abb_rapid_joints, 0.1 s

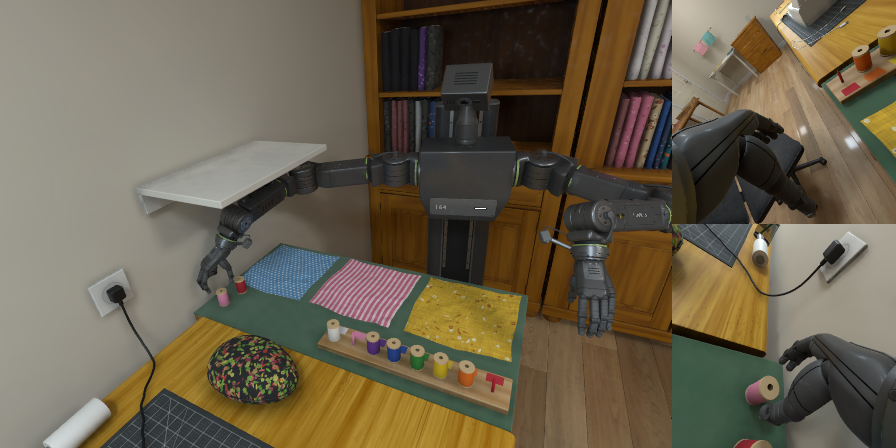R joints 80 83 -84 68 72 -53 33, 494 -667 72, 0 0 -100, 76 -65 0, 55, tips 13 5 105, 20 73 105, 5 73 106, -9 34 55, -18 33 50. L joints 75 60 -68 119 57 -81 57, 522 223 124, 0 0 -100, -100 0 0, 81, tips 13 10 103, 18 -89 104, 3 -90 105, -11 -90 102, -24 -88 86. Torso joints 562. Base. Camera 1212 -49 673, -85 -29 -45, -28 96 -9
T_ROB_R: MoveAbsJ [79.8,82.8,-84.3,68.1,71.6,-52.8,32.6], vmax, fine, tool0;
T_ROB_R: g_MoveTo 54.7;
T_ROB_R: Set_thumb [12.9,5.5,104.8];
T_ROB_R: Set_index [20.2,72.8,105.1];
T_ROB_R: Set_middle [5.0,72.7,105.6];
T_ROB_R: Set_ring [-8.6,33.6,55.3];
T_ROB_R: Set_little [-18.0,33.1,49.9];
T_ROB_L: MoveAbsJ [75.0,59.7,-68.2,118.8,56.6,-80.7,56.9], vmax, fine, tool0;
T_ROB_L: g_MoveTo 80.6;
T_ROB_L: Set_thumb [12.7,10.4,103.3];
T_ROB_L: Set_index [17.7,-89.1,104.2];
T_ROB_L: Set_middle [3.4,-89.6,105.2];
T_ROB_L: Set_ring [-10.5,-90.1,102.1];
T_ROB_L: Set_little [-23.6,-87.9,85.7];
Set_torso [561.7];
Set_base [0.0,0.0,0.0];

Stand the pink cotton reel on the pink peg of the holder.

T_ROB_R: MoveAbsJ [77.7,82.3,-85.2,67.5,71.8,-50.0,33.6], vmax, fine, tool0;
T_ROB_R: Set_thumb [13.0,5.6,104.8];
T_ROB_R: Set_index [20.1,72.2,105.7];
T_ROB_R: Set_middle [5.0,72.8,105.6];
T_ROB_R: Set_little [-17.5,33.4,49.1];
Set_base [0.0,0.1,0.0];
